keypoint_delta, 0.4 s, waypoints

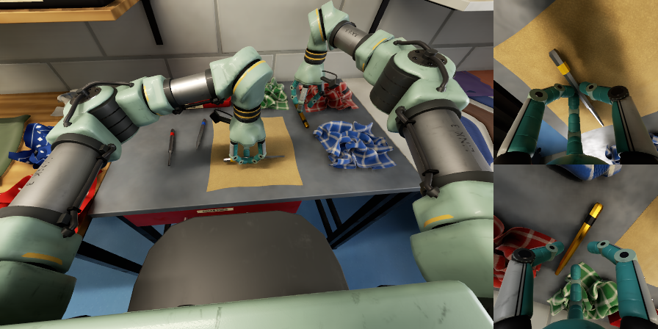R 200 387 582, 0 100 0, -99 0 -11, 42, tips 0 -29 147, 25 15 147, -25 14 147. L 1 404 343, 0 100 0, -8 0 100, 7, tips 0 15 145, 6 -8 142, -6 -8 142. Base. Head -5 51. Camera 1211, 0 78 62, 100 0 0

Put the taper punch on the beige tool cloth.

R500500500504500500495500499i500500500m499500500 L500504500500500493499500507t500489494i491509493m509508493 B500500500
